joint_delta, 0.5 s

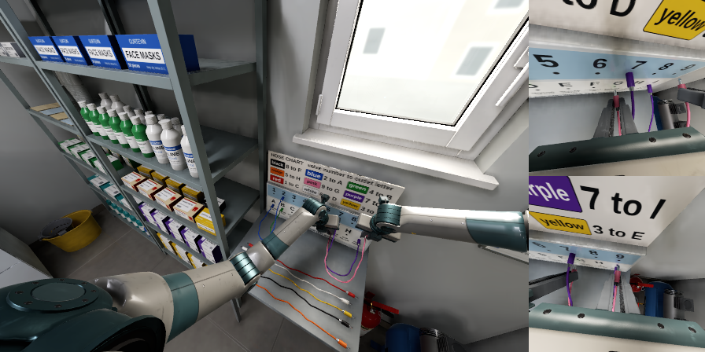R joints 90 32 -123 98 -125 55 -87, 700 -207 1012, 42 -6 -91, -13 -99 0, 12. L joints 33 -4 -30 74 22 -74 28, 717 -77 945, 37 -39 -84, -12 -92 37, 12. Torso joints 933. Base. Camera 137 30 1671, 73 29 -61, 37 -93 0

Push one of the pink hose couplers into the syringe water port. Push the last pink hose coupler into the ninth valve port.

R491493501473504487486488 L506482496424491562487488 B500500500
